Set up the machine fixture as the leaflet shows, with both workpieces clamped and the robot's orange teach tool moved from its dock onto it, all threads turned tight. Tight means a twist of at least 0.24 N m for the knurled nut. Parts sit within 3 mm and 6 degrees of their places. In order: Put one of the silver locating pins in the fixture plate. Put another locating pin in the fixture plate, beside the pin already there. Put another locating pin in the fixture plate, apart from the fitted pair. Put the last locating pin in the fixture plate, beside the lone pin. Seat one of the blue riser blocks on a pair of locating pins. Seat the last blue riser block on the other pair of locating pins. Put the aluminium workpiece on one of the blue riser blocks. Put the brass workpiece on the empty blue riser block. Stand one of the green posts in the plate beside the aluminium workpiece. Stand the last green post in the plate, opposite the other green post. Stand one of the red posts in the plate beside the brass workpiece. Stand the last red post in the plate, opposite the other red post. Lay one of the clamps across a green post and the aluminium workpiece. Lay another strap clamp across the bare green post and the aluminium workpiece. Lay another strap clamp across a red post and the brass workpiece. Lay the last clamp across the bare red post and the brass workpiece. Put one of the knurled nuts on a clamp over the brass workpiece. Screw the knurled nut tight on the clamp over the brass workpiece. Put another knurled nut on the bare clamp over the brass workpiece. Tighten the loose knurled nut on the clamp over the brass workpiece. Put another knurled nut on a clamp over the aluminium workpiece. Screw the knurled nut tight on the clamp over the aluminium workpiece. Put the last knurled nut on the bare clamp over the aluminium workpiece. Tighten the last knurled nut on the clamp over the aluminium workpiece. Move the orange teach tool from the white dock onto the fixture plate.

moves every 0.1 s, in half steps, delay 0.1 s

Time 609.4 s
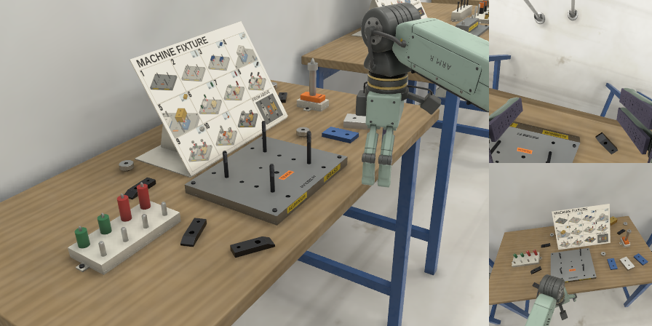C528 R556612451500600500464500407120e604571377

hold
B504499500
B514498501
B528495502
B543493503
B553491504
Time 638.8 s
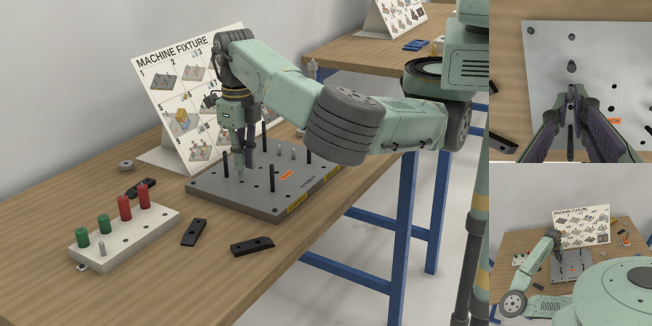C528 R493629497500600500559500580009e532576416

hold
R500502497
R500504497
R500508497
R500510500
R500510500
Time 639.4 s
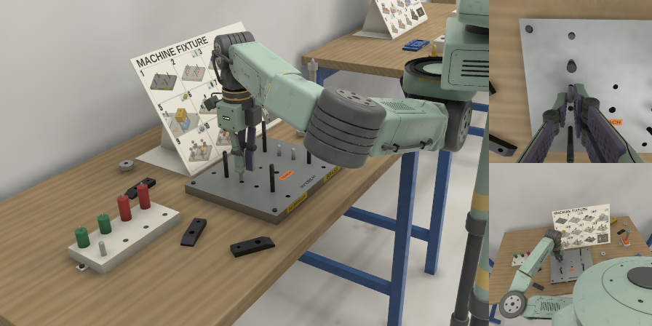C528 R494630497500600500560500580009e533577415

R501510501
R500510500
R500512500
R500512500
R500510500
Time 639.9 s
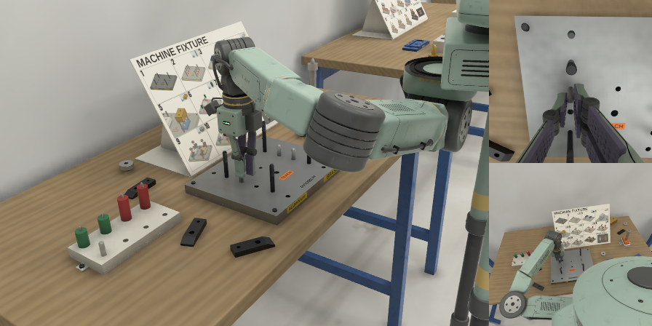C528 R494633497500600500560500580009e532578415

R500510500
R500510500
R500508500
hold
hold
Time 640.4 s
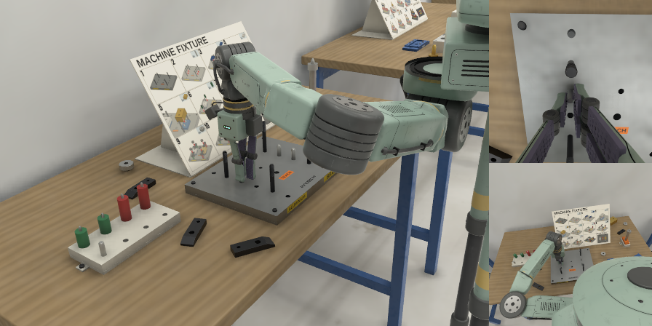C528 R494635497500600500560500580009e532579415

R500500500
hold
hold
hold
R500500500500500500517
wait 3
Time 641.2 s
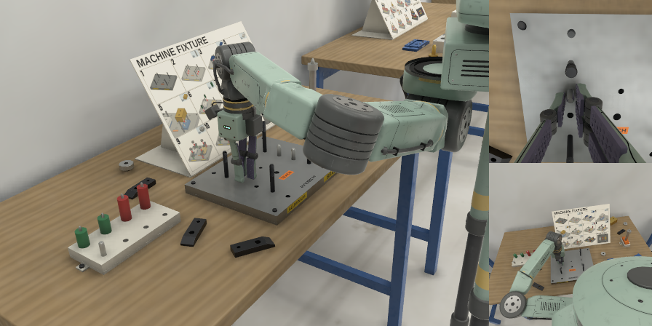C528 R494635497500600500560500580018e532579415

hold
hold
R500498500
R500492500
R499478499
R497456494
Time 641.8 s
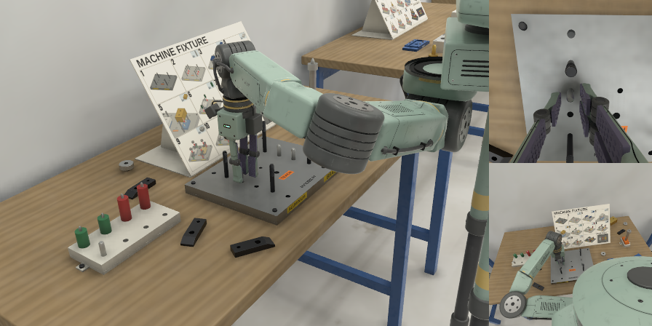C528 R494634497500600500560500580026e532578415

R488438487
R471430472
R452436452
R432458432
R423484422
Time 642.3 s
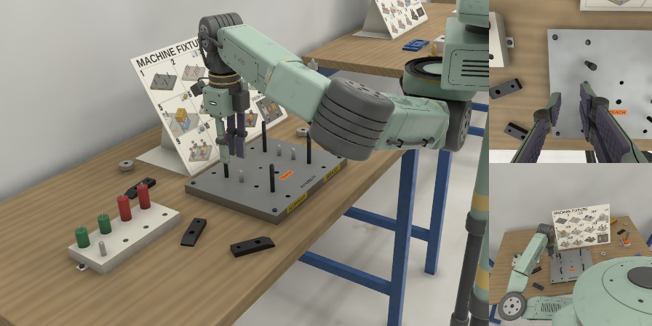C528 R486619489500600500560500580026e535573415

R418502420
R416508417
R416508417
R417510416
R416510417
